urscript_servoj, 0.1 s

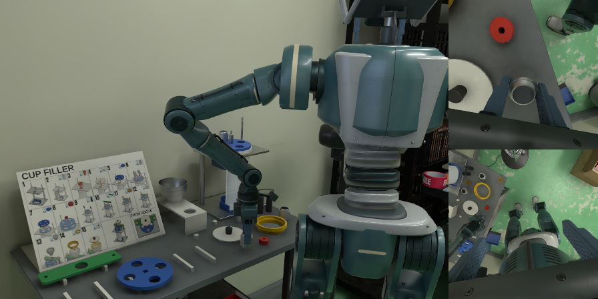R joints 144 17 -92 93 143 -100 81, 288 -12 674, 0 0 -100, 0 -100 0, 110. L joints -12 72 -53 118 30 -51 -17, 165 334 50, 0 0 -100, -97 -24 0, 38. Torso joints 495. Base. Camera -1115 185 705, 95 17 -27, 19 -98 3
servoj([2.5153, 0.2914, -1.6022, 1.6269, 2.4960, -1.7418, 1.4055]) # right
rq_move(0) # right
servoj([-0.2086, 1.2606, -0.9289, 2.0615, 0.5238, -0.8900, -0.3026]) # left
rq_move(166) # left
set_torso([0.495])
set_base([0.000, 0.000, 0.0000])

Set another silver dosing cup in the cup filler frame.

servoj([-0.1291, 1.2665, -0.8997, 2.1051, 0.6235, -0.9779, -0.3514]) # left
rq_move(179) # left
set_base([0.000, 0.000, 0.0001])
